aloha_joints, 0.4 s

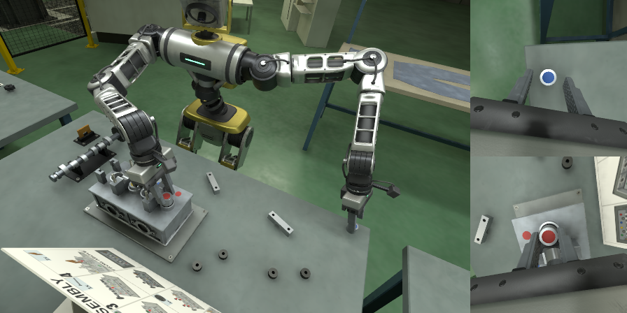R joints 78 -9 -70 60 -105 88 -25, 479 140 145, 0 26 -97, 100 -1 0, 29. L joints 51 114 -88 104 -106 46 77, 215 642 50, 10 33 -94, 96 -28 0, 50. Torso joints 414. Base. Camera 788 447 681, -68 -27 -68, -44 89 9
[0.883, 1.993, -1.530, 1.811, -1.849, 0.800, 1.338, 0.46, 1.362, -0.149, -1.224, 1.039, -1.833, 1.543, -0.439, 0.26, 0.414, 0.000, 0.000, 0.000]

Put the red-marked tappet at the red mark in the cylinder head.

[0.883, 1.993, -1.530, 1.812, -1.849, 0.800, 1.339, 0.46, 1.347, -0.149, -1.235, 1.035, -1.840, 1.528, -0.443, 0.17, 0.414, 0.000, 0.000, 0.000]
